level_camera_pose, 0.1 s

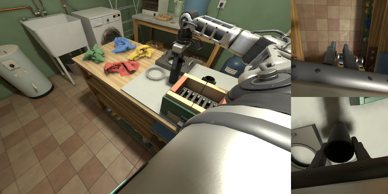R 179 335 524, 0 100 0, -63 0 -77, 56. L -415 185 60, -16 96 21, 78 0 62, 18. Base. Head -38 50. Camera 474, 0 76 64, 100 0 0
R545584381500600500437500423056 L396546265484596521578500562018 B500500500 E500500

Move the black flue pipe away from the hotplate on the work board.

R542579379500600501437501423046
